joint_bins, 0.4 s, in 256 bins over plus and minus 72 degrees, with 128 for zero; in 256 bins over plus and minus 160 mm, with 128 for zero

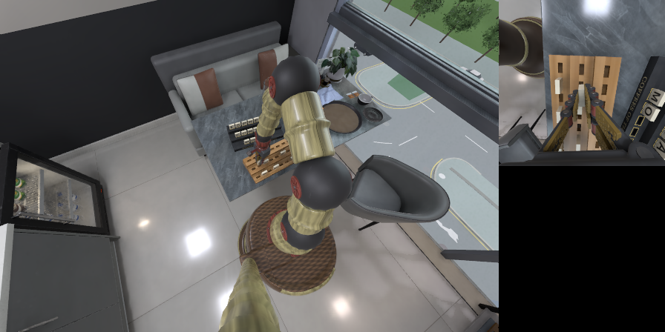R joints 6 18 44 102 0 16 67, 469 -43 93, -1 0 -100, 96 29 0, 11. Torso joints 255. Base. Camera 36 172 1017, 41 -14 -90, -31 -95 0

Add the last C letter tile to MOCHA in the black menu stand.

130 132 121 119 127 140 53 16 128 128 128 128
